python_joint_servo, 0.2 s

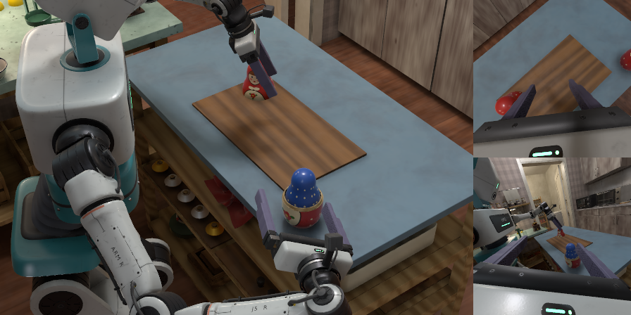R joints 29 55 3 72 -41 107 -48, 428 -339 280, 2 100 -7, 92 -5 -39, 128. L joints 83 59 -75 117 -106 82 45, 507 237 160, 41 -9 -91, -20 -98 1, 88. Torso joints 291. Camera 185 -1261 1214, 11 75 -65, 98 -17 -3
right.servo_j([0.502, 0.964, 0.050, 1.254, -0.712, 1.860, -0.831])
right.gripper.move(0.128)
left.servo_j([1.456, 1.037, -1.303, 2.039, -1.847, 1.434, 0.786])
left.gripper.move(0.088)
torso.move(0.291)

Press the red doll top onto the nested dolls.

left.servo_j([1.431, 1.143, -1.289, 2.023, -1.849, 1.425, 0.760])
